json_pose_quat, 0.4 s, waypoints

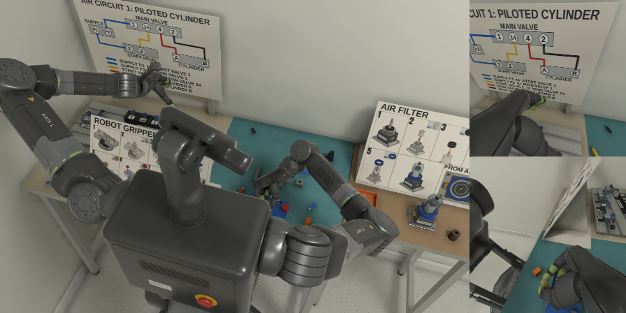R 306 -89 95, -60 -11 -79, -1 99 -14, 3, tips 15 34 124, 16 58 125, 7 45 63, -10 42 56, -22 41 51. L 532 302 271, 29 -51 -81, -86 -50 0, 96, tips 15 12 123, 21 -106 124, 4 -106 125, -13 -107 122, -28 -104 102. Base. Camera -355 -198 1159, 61 19 -77, 30 -95 0
{"right": {"position": [0.306, -0.089, 0.095], "rotation": [0.317, -0.019, -0.946, 0.065], "gripper": 0.003, "thumb": [0.015, 0.034, 0.124], "index": [0.016, 0.058, 0.125], "middle": [0.007, 0.045, 0.063], "ring": [-0.010, 0.042, 0.056], "little": [-0.022, 0.041, 0.051]}, "left": {"position": [0.532, 0.302, 0.271], "rotation": [0.154, 0.825, -0.475, 0.266], "gripper": 0.096, "thumb": [0.015, 0.012, 0.123], "index": [0.021, -0.106, 0.124], "middle": [0.004, -0.106, 0.125], "ring": [-0.013, -0.107, 0.122], "little": [-0.028, -0.104, 0.102]}, "base": [0.000, 0.000, 0.000]}

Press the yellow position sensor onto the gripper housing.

{"right": {"position": [0.306, -0.083, 0.091], "rotation": [0.314, -0.041, -0.940, 0.131], "gripper": 0.000, "thumb": [0.016, 0.041, 0.122], "index": [0.017, 0.050, 0.123], "little": [-0.021, 0.041, 0.051]}, "left": {"position": [0.532, 0.303, 0.270]}}
